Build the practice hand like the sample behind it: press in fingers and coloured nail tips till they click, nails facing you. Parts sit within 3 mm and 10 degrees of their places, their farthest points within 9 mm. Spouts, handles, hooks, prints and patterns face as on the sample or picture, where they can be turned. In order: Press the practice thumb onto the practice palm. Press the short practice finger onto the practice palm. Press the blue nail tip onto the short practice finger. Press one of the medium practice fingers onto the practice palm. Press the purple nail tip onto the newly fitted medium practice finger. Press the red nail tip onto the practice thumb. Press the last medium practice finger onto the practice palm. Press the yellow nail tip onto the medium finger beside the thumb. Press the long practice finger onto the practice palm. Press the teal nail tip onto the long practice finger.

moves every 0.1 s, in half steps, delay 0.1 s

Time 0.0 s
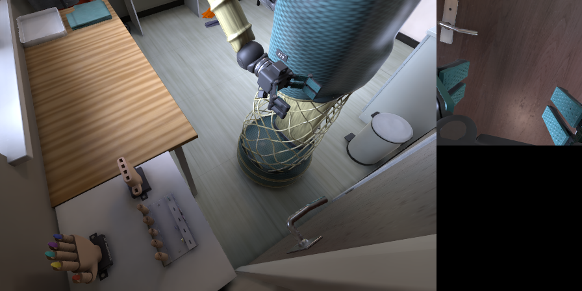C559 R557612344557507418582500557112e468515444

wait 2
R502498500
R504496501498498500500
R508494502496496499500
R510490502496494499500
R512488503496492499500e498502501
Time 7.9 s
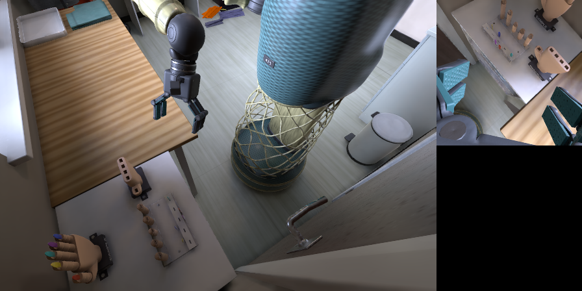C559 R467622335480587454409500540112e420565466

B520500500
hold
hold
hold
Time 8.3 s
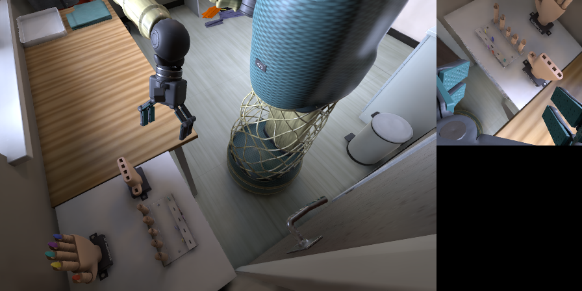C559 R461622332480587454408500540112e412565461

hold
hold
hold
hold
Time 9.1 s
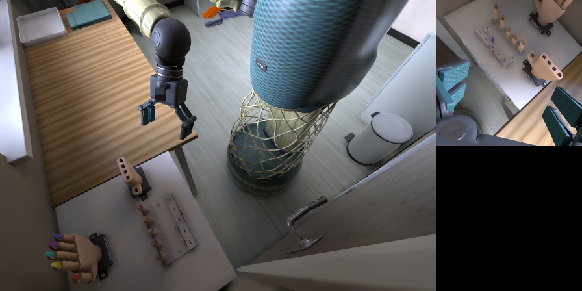C559 R461622331480587454408500540112e412565461

R488516472502486500486
R482526456502478500500
R477532445502472499489e495536472
R475538438504468499500e494540466
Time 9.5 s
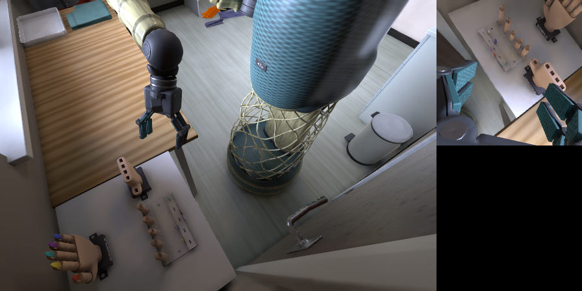C559 R458626324486587453404499528095e411567459

R471540435504466501488e496544460
R472540433502464500500
R472540431502464500488
R472538433502466500500e502542451
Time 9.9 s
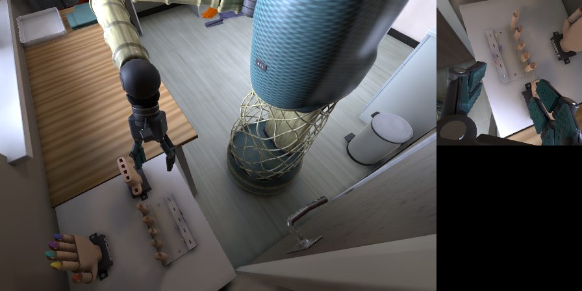C559 R452635310498589454400499502072e410577450

R472540433504466501488e506544446
R472540433504466501500e508544442
R472540433502466500489e511546439
R472540433502464500500e515548434
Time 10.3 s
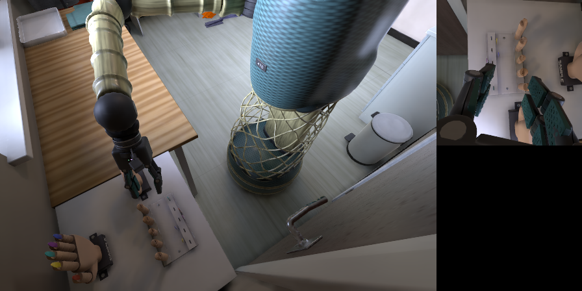C559 R446643295510590458403499476049e412586438

R471542435504466501493e520546431
R475550442502470500500
R483556454502476500500
R488548472500486500500
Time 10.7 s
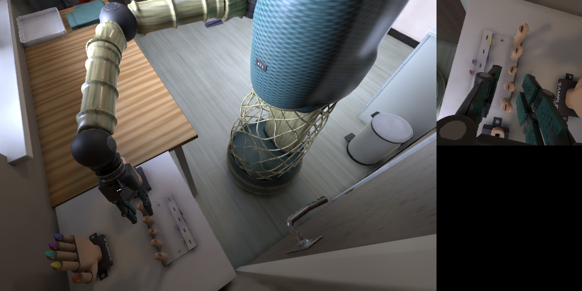C559 R440654282520591464412501453035e416596423

R497536489
R500518500e500514500
R500504502
hold
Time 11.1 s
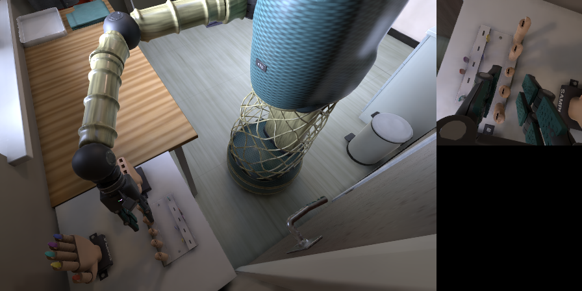C559 R439661279521591465414501449035e418601419

hold
R500512500500500502500
R500526500
R500534500500500502500e501520502
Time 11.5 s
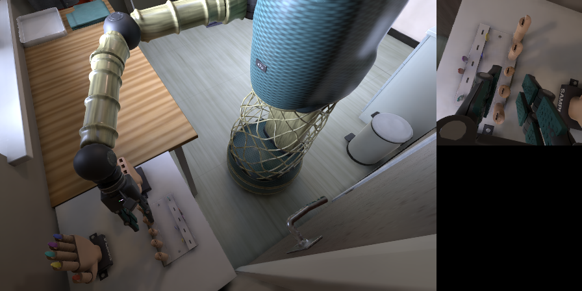C559 R439662279521591465414500449035e418602419

R500534500e499522504
R502534500e501518502
R502534500e500520502
R498522500
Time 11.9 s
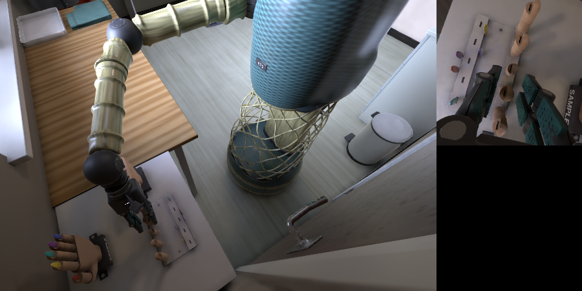C559 R439670279520591464414499449035e418606419

R501526502500500500500
R498508500
R500506500
hold
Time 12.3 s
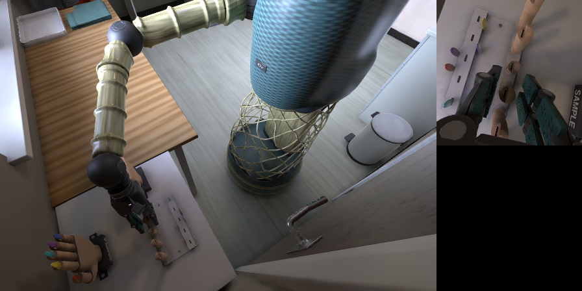C559 R439674279520591464414499450035e418608419

R502500500500500500465
hold
hold
hold
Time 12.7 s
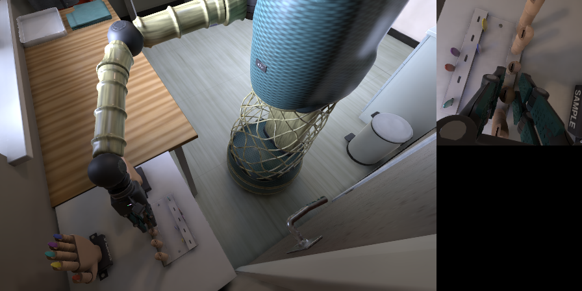C559 R439674279520591464414499449022e418608419

hold
hold
R500482498
R500462498
R500438502e497472503
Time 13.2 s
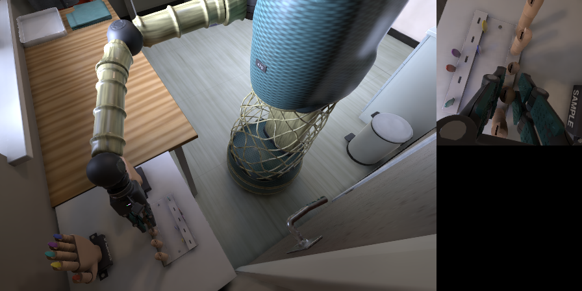C559 R439672279520591464414499450022e418607419

R499422506e496466509
R494412515e493456521
R487410528e489456528
R476432554500498500500e480468553
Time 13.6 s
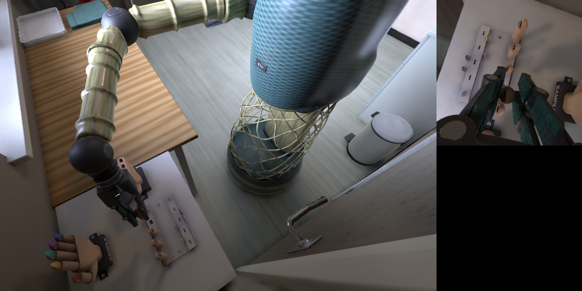C559 R438654282520591464414499450022e417599422

R462454575e474476578
R460486583500498498500e474496584
R464504576500496498500e479504573
R478524548e488514548
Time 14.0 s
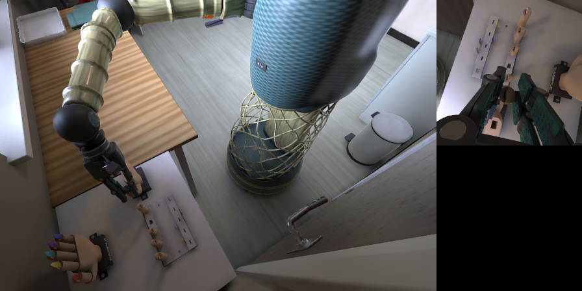C559 R430646298520591464414498449022e412594436

R491530518e495516519
R500522502e499510504
Re500500500
hold
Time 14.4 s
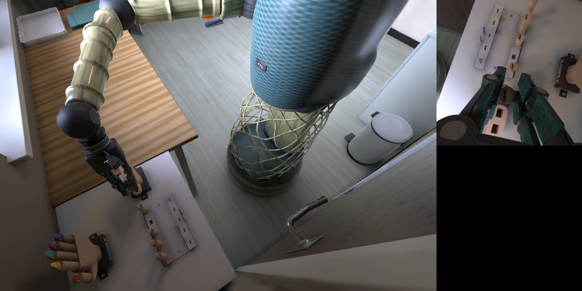C559 R428651302521591464415499448022e410597443

hold
R500508502501498502500
R501514502501496502500
R501516502500496500500
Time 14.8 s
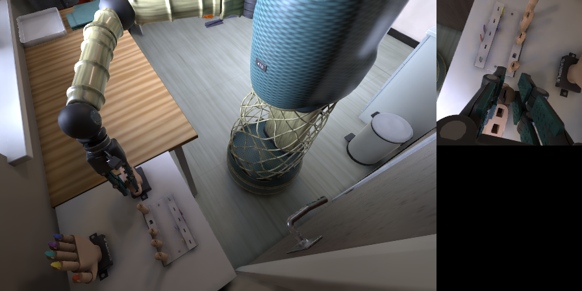C559 R428652302520591465415498447022e410597442

R500518500e500516502
R500520500e500516502
R500518500e500512502
R500508500
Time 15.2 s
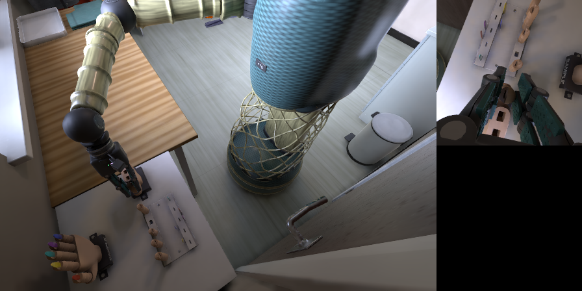C559 R428656302521591465416499446022e410599442

hold
hold
R500514500
R500524498
R500534498
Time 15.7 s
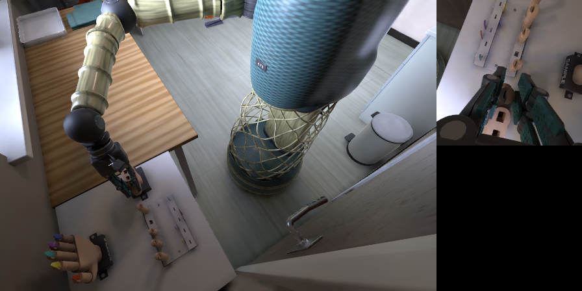C559 R428657302521591465416498446022e410600442

R500540498
R500542498
hold
hold
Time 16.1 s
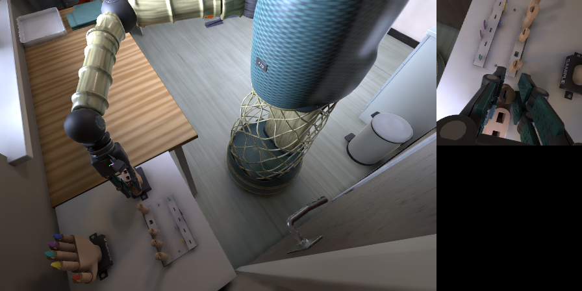C559 R428657302521591465416498446022e410599442

R500522500e500512502
R500506500e500506502
R500500500e500500500
R501496502e500496502
Re500496502
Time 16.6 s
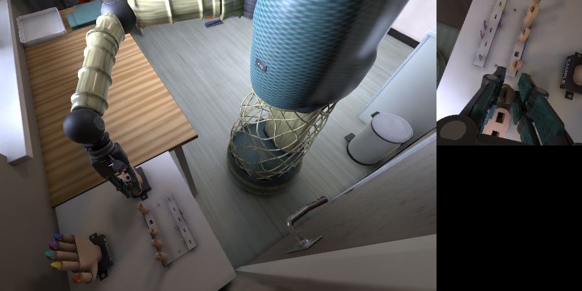C559 R428657302521591465416499446022e410600442

hold
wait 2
R500496502500500500510
hold
hold
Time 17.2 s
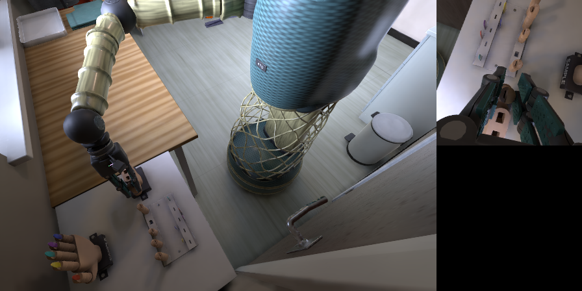C559 R428657302522591465416499446023e410600442

hold
hold
hold
hold
R502484499
